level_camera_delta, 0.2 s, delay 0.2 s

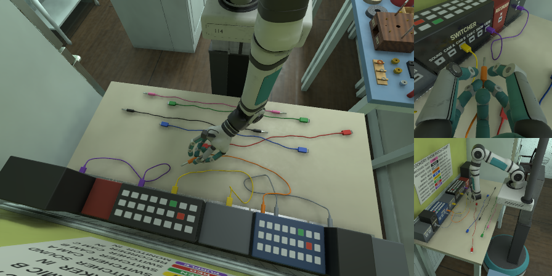R -77 645 218, -71 57 -40, 11 66 74, 23, tips 0 -28 146, 27 -9 147, 6 8 145, 12 -17 93, -7 -3 146. Base. Camera 735, -6 91 41, 100 7 0

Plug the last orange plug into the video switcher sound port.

R506500487500464499485t500500500i500500499m492493494r500500500l509505494 B500500500
